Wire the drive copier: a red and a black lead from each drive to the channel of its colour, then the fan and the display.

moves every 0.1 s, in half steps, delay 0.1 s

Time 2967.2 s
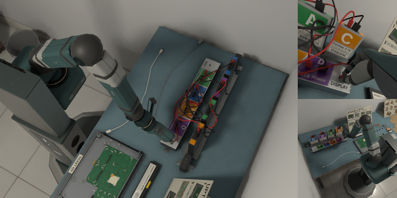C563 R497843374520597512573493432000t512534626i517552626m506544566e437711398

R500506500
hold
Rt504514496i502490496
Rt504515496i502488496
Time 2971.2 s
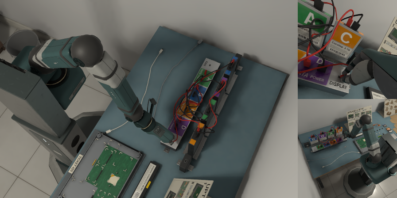C563 R496843373520597511573493432000t512535626i517552626m506544565e437712398

hold
R500506503498498501500i503485494m500501499
R501506504497494502500
R501506504498494504500
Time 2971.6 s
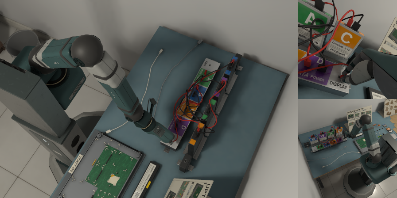C563 R496843373519598510574493433000t512535626i519551626m506545563e437712398

R504506505498494504500
hold
hold
hold
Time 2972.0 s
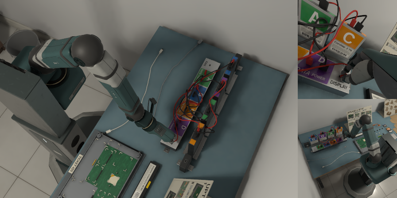C563 R497843374517598510576493435000t512536626i520551626m506545563e437711398

R501506504498498501500
R503508508497494502500
R504510509497492502500
R504510509497494502500
hold
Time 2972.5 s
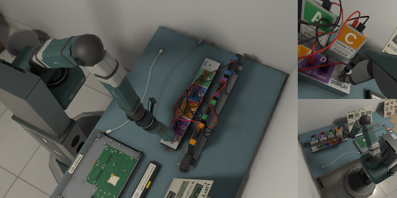C563 R497844374515598508578493438000t512536626i520552626m506545563e438712399

hold
hold
hold
hold
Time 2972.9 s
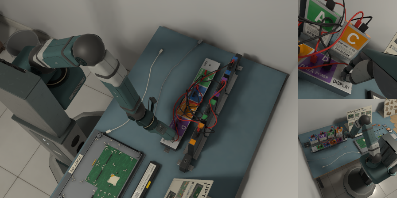C563 R497844375515599508579493439000t511540625i520542622m506546563e438712399

R502500499
Rt505507498i499500500m500499502
R502500499t505496499i497512502m500498507
R503500498498498501500t505488500i496521503m500500508
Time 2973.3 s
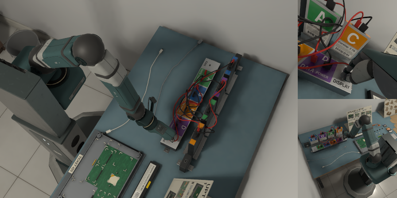C563 R497844375515599508579493439000t510540625i519543623m506545564e438712399

R503500498495492504500t505488500i496523503m500498509
R499500496490488507500t502490500i497522502m500500506
R497498492488484507500i498512501
R496494488488484507500i499503500m500500501
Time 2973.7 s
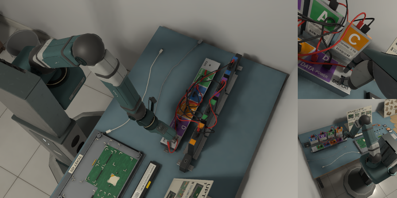C563 R497844374511599505583494445011t515528624i516566625m506544574e437711399

R495490486489488506500i500498500
R493486488491492504500
R495490494t499500500
R499496498498498501500
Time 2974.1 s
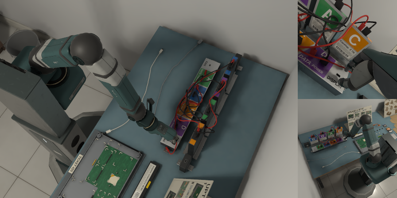C563 R496842372507600498587493452012t516527624i515566625m506543574e436710399

hold
hold
R498484501
R497466500
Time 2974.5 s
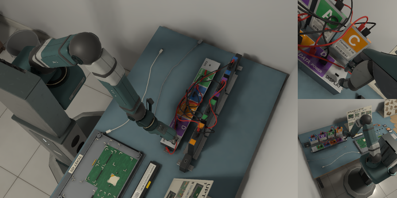C563 R496841372507600498588493452012t515527624i515566625m506543574e435709399

R494450492498500501500
R485444481497500502500
R475446454492500503500
R464456427488502507500
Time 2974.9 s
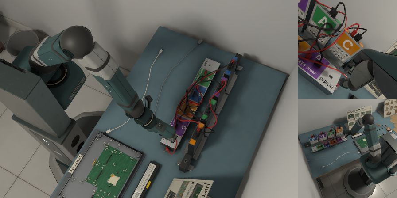C563 R494831369506600495588493453012t515527624i515566625m506543574e427701401

R456468413486502508500
R454474410484502509500
R453478415484500509500
R452482424486500508500
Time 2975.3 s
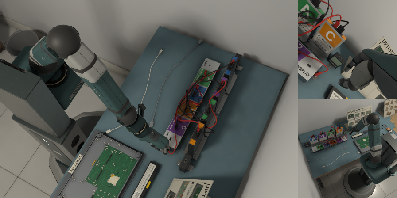C563 R485824351500599485588493452012t515527624i515566625m506543574e420698397

R458484439489502506500
R468488454492502506500
R481494475495500504500
hold
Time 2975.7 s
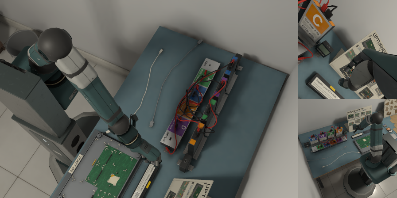C563 R477821339496598479588493452012t515527624i515566625m506543574e416698394

R498500497
hold
hold
hold
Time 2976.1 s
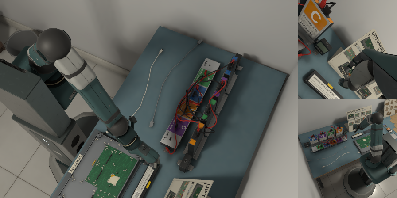C563 R476821338495597478588493452012t515527624i515566625m506543574e416698394

R527518515502496499500
R552536528503494498500
R564544534505492496500
R559542535505492496500
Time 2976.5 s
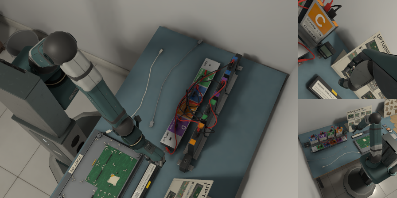C563 R485827343497598480589493456012t515527624i515566625m506543574e423702393

R551536537503494498500
R544532534503494498500
R535528529503496498500
R527522522502496499500
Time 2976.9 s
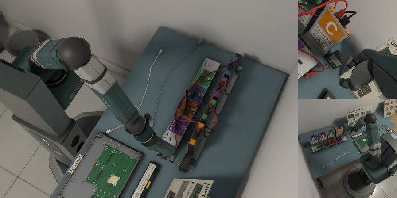C563 R494834350500598483591493459012t515527624i515566625m506543574e430708393

R515510513
R505502506
hold
hold
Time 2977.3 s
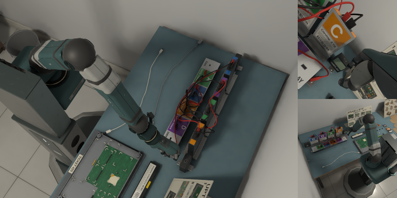C563 R496836351500599483592493461012t515527624i515566625m506543574e432709393

R515514523502496499500t500504500i500496500
R527530545502492499500
R526540543502492499500t500504500i500496500
R515542526502496499500t500501500
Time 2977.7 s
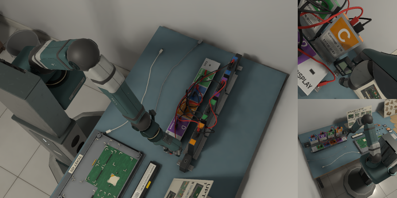C563 R500841358501599484593493464007t515531624i516563625m506543574e436713394

R505540514t501505499i501494499m500500498
R503532508t500501500i500498500m499500500
R502516503t501505499i501495499m500500499
Rt500501500i500499500m500500501
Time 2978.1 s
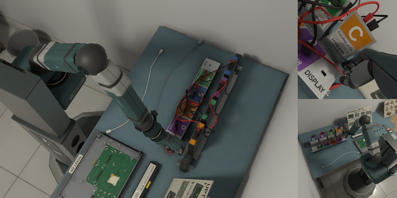C563 R501848360502599484593493465002t515534624i516559625m506543573e440717393

R500500500t500499500i500502500
Rt500502501i500498501
hold
hold
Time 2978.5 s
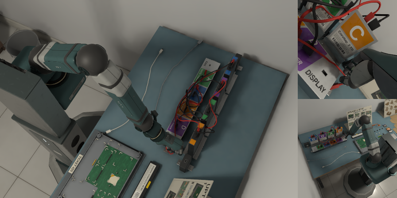C563 R501848360502599484593493465000t515535624i516557626m506543574e440717393

Rt499505500i500494500
Rt499505500i500494500
Rt500505500i501494499
Rt500506500i501493498
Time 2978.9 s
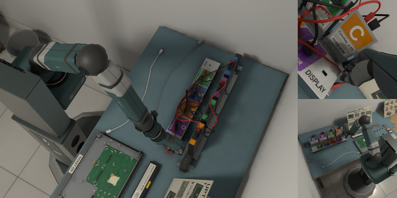C563 R501848360502599484593493465000t515539625i516554626m506543574e440717393

Rt500507499
Rt500507499i500498499
Rt500506498i501493498
Rt501510496i502488496m500500497
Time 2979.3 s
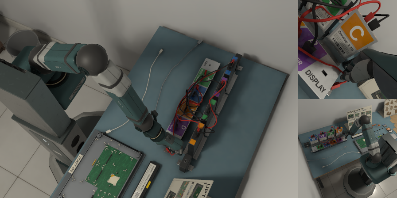C563 R501848360502599484593493465000t515541625i516555626m506543574e440717393

Rt501513494i503483494
Rm500500497
Rm500500497
Rt501515495m500500497
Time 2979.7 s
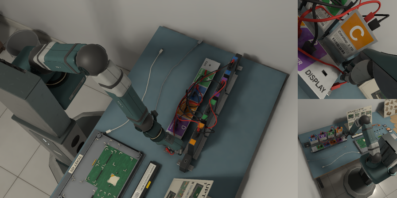C563 R501848360502599484593493465000t515539625i517552626m506544571e440717393

Rm500500497
Rm500500497
R498490501m500500497
R497474500m500500497
R485462507502504499500m500500497
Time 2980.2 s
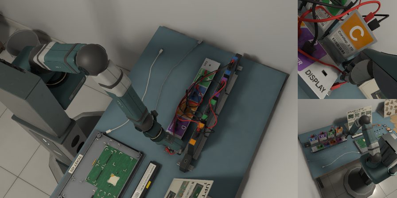C563 R501846360502599484593493465000t515539625i517552626m506544566e438715394

R465458517506508498500
R449464529513516498500m500501498
R441474538519522495500
R443486541523526497500
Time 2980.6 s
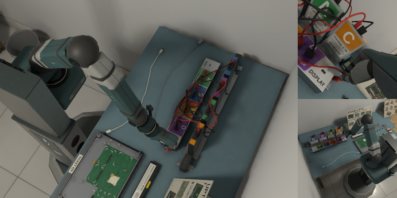C563 R493838364503600491590493457000t515539625i517552626m506544563e431706398

R453494538526528498500
R461500535526528501500
R467504533527528502500
R470504530525528503500
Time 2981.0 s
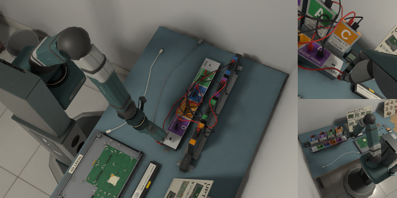C563 R483837373504600508579502439000t515539625i517552626m506545563e428702400

R471506532525528503500
R473504531522528503500
R476504531522528503500
R477506533522528503500
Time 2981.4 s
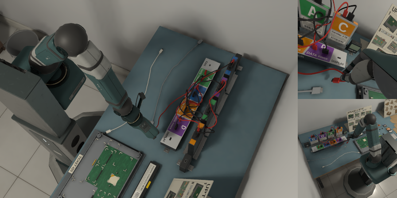C563 R477838380506597525565515425000t515539625i517552626m506545563e426701402

R478508534522530503500
R481508535522530503500
R485508537521530501500
R488510537520530503500
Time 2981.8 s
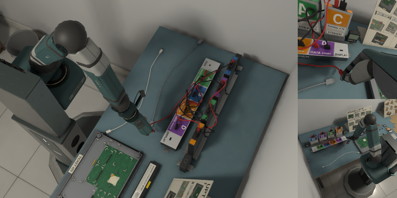C563 R473839388512592538546529416000t515539625i517552626m506545563e427700404

R489512538518532501500
R491512537518532501500
R490514540518532501500
R491514537518532501500
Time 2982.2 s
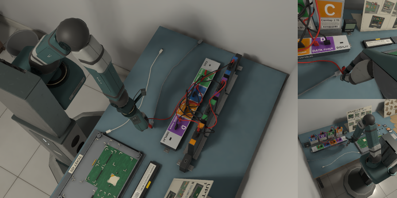C563 R471842396521586547526542413000t515539625i517552626m506545563e429701406

R491516537517534502500
R489520536517534502500
R491524534516532501500
R495528529513530500500
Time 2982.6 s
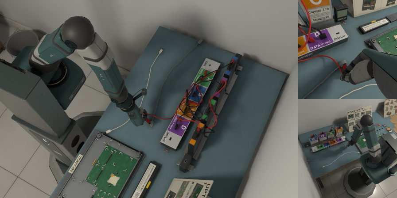C563 R469845404532580551503553415000t515539625i517552626m506545563e433703409

R498532524509524498500
R501526514506516498500
hold
R501502502
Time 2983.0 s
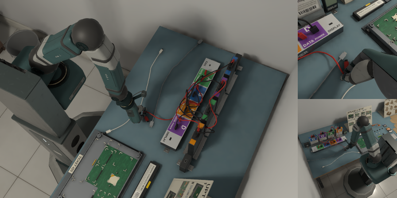C563 R469851408541576550491558419000t515539625i517552626m506545563e438708410

hold
hold
Rt501513496i502488496
Rt500504497i500497498m500499505
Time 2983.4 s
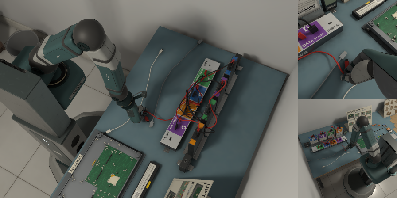C563 R469851408541576550491558419000t515539625i517552626m506545563e438708410

Rt500495499i499507499m500501507
Rt500492499i498512500m500499510
Rt500492500i498514499
Ri499509499
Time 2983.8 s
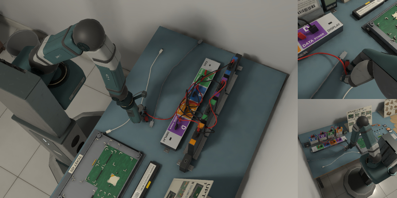C563 R469851408541576550491558419002t515534624i516558625m506544571e438708410

Rt500498500i500503500m500500502
hold
hold
Ri499502501
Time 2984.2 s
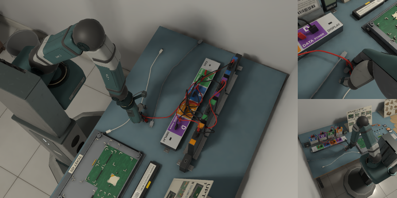C563 R469851408541576550491558419007t515531624i516562625m506544574e438708410

R500492500500498500500i499503501
R500476500497490500500
R501464502494482499500i500501500
R504462505492472499500i500499500
R505468506490466500500
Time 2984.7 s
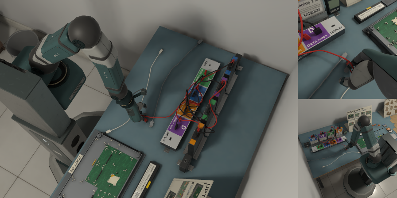C563 R469846409536578551499555417008t515530624i515564626m506544575e433702411

R506474508489466498500
R506478508488466497500
R506482508488466497500
R503484508488466497500
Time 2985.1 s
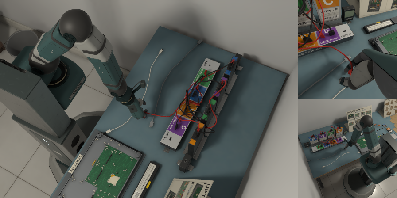C563 R470840410524582552521548415008t515530624i515564626m506544575e429698413

R503484508486466495500
R505484506485466497500
R505486506486466498500
R504486505486466498500
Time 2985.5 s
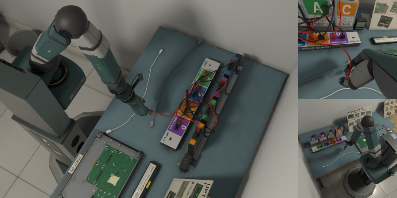C563 R470837411513587548544538418008t515530624i515564626m506544575e426696415

R504484505485466497500
R502488503488474497500
hold
R501498502
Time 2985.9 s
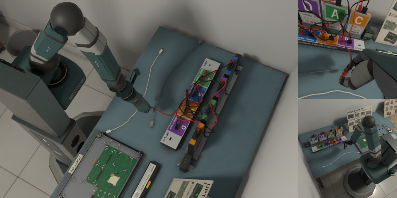C563 R471835411506591541561530426008t515530624i515564626m506544575e424695416

hold
hold
hold
hold
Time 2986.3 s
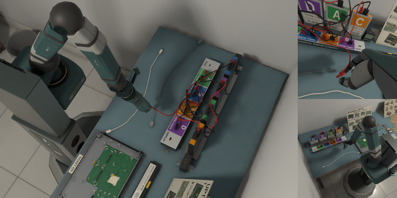C563 R471835411506591541561530426008t515530624i515564626m506544575e424695416

hold
hold
hold
hold
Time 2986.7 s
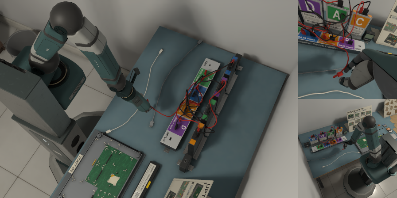C563 R471835411506591541561530426008t515530624i515564626m506544575e424695416

hold
hold
hold
hold
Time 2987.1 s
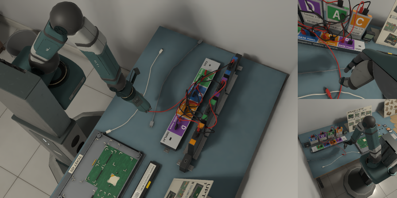C563 R471835411506591541561530426008t515530624i515564626m506544575e424695416

hold
B503500500
B511500500
B524500500
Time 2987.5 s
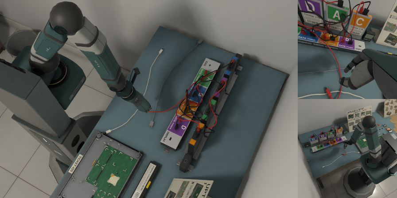C563 R471834413506591541561530426008t515530624i515564626m506544575e424695418

B538500500
B549500500
B557500500
B562500500
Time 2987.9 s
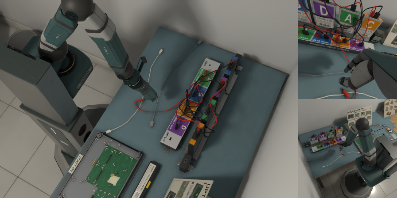C563 R481835430506591541561530426008t515530624i515564626m506544575e434695435

B563500500
B561500501
B556500501
B547500500
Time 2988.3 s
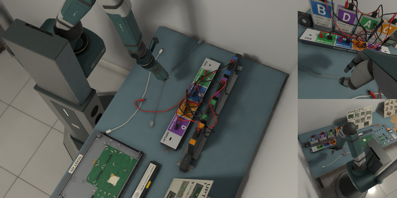C563 R493835453506591541561530426008t515530624i515564626m506544575e446695458

B536500500
B523500500
B510500500
B501500495
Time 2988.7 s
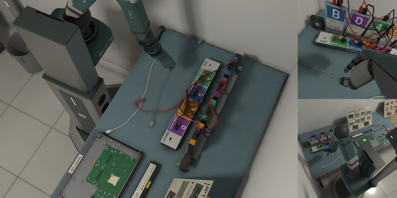C563 R498835463505591541561530426008t515530624i515564626m506544575e451695467

B499500487
B500500477
B500500469
B500500460
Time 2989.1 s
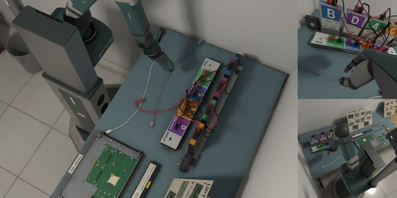C563 R497835457508591541556530423008t515530624i515564626m506544575e451695464

R499500498 B500500452
B500500445
R500500500 B500500438
B500500432
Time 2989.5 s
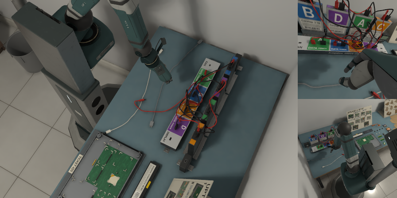C563 R494835442514591539543530415008t515530624i515564626m506544575e450695456

B500500427
B500500424
B500500420
B500500418
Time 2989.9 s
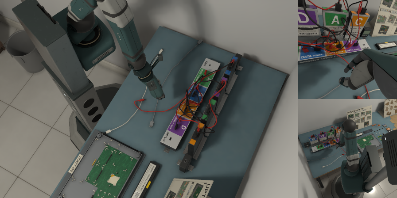C563 R486835421523591535523530407008t515530624i515564626m506544575e446695445

R499500497 B500500417
B500500417
B500500418
B500500420
